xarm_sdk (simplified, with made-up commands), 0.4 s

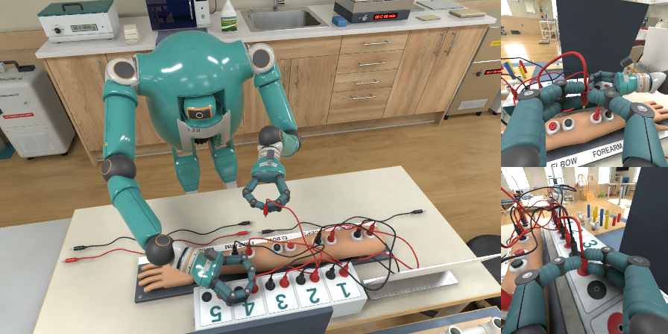R 761 -18 106, 54 81 -23, 83 -55 0, 4, tips 0 -12 131, 12 7 131, -12 10 132. L 634 56 206, 90 -38 -23, -39 -92 1, 4, tips 0 12 129, 12 -8 130, -12 -11 131. Base. Camera 1084 -121 780, -71 22 -67, 31 95 -1
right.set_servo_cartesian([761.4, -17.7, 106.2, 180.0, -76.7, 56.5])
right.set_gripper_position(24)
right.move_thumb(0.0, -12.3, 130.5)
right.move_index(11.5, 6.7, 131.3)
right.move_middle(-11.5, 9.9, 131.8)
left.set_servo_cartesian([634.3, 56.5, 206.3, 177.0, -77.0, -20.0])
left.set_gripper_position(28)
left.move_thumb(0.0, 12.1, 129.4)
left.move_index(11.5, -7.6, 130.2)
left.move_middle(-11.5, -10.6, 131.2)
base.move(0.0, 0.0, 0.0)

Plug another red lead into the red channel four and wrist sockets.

right.set_servo_cartesian([761.3, -16.8, 107.1, 179.8, -76.8, 56.8])
right.set_gripper_position(153)
right.move_thumb(0.0, -21.0, 130.5)
right.move_index(11.5, 20.0, 130.6)
right.move_middle(-11.5, 19.8, 130.2)
left.set_servo_cartesian([634.0, 56.6, 205.2, 176.9, -76.9, -19.8])
left.set_gripper_position(0)
left.move_thumb(0.0, -3.8, 118.3)
left.move_index(11.5, 4.4, 122.2)
left.move_middle(-11.5, 4.0, 122.7)
base.move(0.1, 0.2, 0.0)
